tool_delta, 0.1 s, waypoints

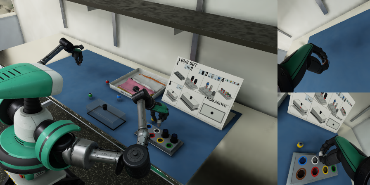R 103 808 959, 4 100 3, 92 -5 40, 17, tips 15 30 124, 23 62 125, 6 63 125, -10 43 56, -22 42 50. L -443 787 1590, 0 100 5, -23 5 -97, 17, tips 15 -29 124, 23 -60 125, 6 -62 125, -10 -43 56, -22 -42 51. Base. Camera 906, 0 55 83, 100 0 0

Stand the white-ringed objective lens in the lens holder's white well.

R495486511500500501486t501511497i499495499m500494498r499500500l501498502 L500500500499501500486t502489497i499506498m500506498r500500501l501501501 B499500500
